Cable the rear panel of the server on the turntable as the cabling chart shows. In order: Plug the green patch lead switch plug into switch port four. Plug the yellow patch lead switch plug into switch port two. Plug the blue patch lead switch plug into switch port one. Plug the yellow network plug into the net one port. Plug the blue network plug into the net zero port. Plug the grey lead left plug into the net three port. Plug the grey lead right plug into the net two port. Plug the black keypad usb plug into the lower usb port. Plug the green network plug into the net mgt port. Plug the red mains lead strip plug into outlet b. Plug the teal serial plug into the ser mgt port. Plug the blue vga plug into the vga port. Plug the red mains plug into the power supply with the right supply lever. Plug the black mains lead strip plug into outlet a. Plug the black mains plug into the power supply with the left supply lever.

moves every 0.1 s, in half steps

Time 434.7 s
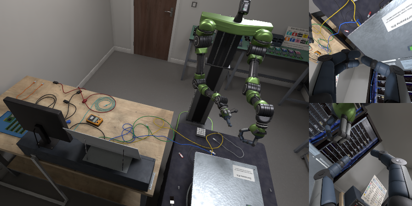C545 R645719440479457412462421547063t500464646i512532647m488557646e627751578 L660728408456590498552523418006t500512629i512489630m488489630e698700502

L630590560538470485500i500488500
L635596564539466487500t500506500
L637596566537460487500
L637598568535456488500
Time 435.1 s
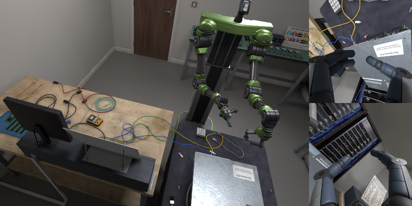C545 R645719440479457412462421547063t500464646i512532647m488557646e627751578 L681743417462592508568534435023t500521629i512480630m488481630e706710505

L638598570533454486500m500499500
L638598570529452486500
L638598570527448487500
L638598570525446487500
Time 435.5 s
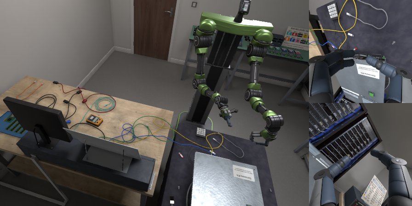C545 R645719440479457412462420547063t500464646i512532647m488557646e627751578 L703759428465593513584537461024t500521629i512480630m488480630e715721511

L636598570520444485500
L634598572518444484500
L634596574514442482500
L634596576512442482500
